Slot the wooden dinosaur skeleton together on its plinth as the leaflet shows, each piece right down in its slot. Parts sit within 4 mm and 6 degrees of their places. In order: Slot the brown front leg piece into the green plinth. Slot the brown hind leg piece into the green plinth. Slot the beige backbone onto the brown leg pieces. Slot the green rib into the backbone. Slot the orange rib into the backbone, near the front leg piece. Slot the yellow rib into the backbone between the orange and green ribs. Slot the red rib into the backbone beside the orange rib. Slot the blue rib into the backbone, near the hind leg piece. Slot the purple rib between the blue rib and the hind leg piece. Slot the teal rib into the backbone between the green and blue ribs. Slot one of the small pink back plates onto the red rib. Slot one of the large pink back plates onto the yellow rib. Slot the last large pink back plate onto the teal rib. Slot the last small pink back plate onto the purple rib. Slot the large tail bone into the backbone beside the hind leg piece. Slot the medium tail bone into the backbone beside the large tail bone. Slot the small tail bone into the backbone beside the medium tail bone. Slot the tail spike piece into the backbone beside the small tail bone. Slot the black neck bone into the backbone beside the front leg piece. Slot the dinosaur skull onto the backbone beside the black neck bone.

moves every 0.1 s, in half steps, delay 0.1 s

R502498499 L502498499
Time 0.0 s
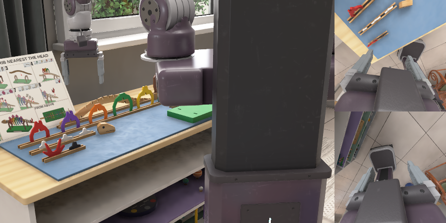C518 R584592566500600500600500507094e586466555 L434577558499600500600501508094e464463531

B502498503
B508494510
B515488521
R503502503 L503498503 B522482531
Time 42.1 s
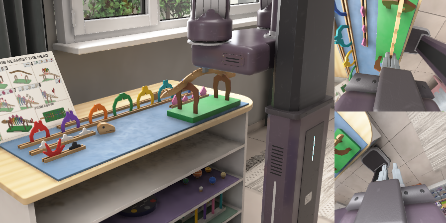C518 R621571685500600500595500532017e606456651 L533593659499600501573501431006e532477620

hold
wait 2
L501500497
L501502497
L499506498
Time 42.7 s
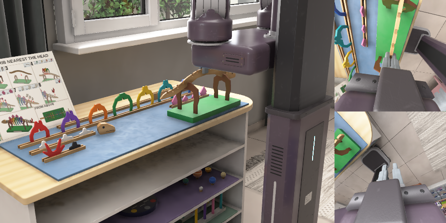C518 R621571685500600500595500532017e606456651 L533593659499600501573501431006e532478621

L499506498
L499504498
hold
hold
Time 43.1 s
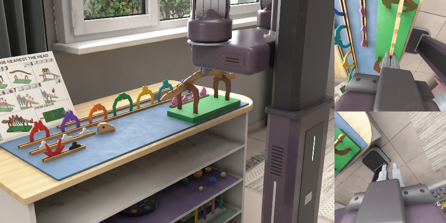C518 R622571685500600500595500532017e606456651 L533595659499600501573501431006e532479621

L501500497500500500515
L499500498500500500511
L499500498
hold
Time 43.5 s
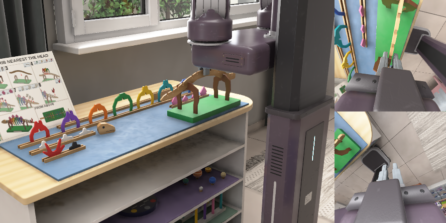C518 R622571685500600500595500532017e606456651 L533595659499600501573501431017e532479621

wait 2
L499488498
L499468498
L491450496
L478440495
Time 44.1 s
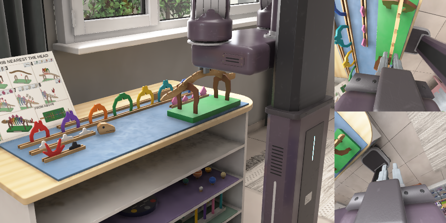C518 R621571685500600500595500532017e606456651 L533592659499600501573501431017e532477620

L454448493
L421464489
L397482487
L386498485
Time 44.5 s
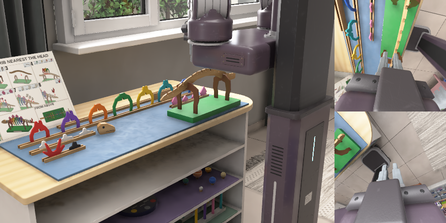C518 R622571685500600500595500532017e606456651 L523581657499600502573502431017e526469614

L383512484
L385520483
L386526485500500500500
L386534485
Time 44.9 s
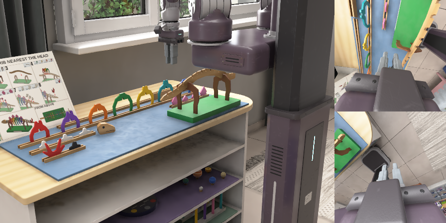C518 R621571685500600500595500532017e606456651 L497583654500600501573501431017e511471613

L388540484
L390544484499498503500
L398548486
L410550486
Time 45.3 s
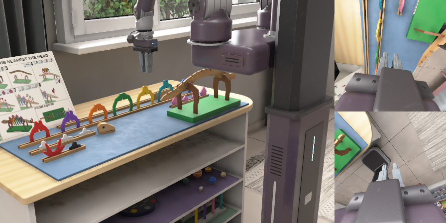C518 R621571685500600500595500532017e606456651 L473591651501600500573500432017e495481613

L427550488
L447548490
L466540495
L485528498
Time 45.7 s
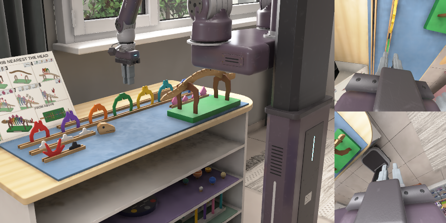C518 R621571685500600500595500532017e606456651 L456602649501600500573500432017e484493613

L496516498
hold
hold
hold
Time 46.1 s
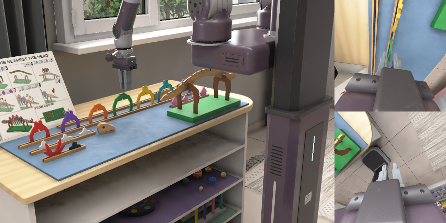C518 R621571685500600500595500532017e606456651 L454607649500600500573500432017e483497614

hold
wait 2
L499512498
L499524498
L499528498
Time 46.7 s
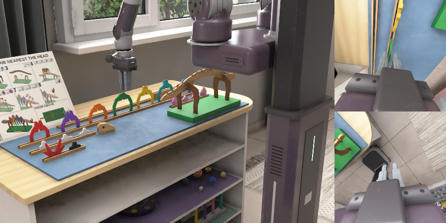C518 R621571685500600500595500532017e606456651 L454609649500600500573500432017e483498614

L501524497
L501518497
L502510499
L500504500
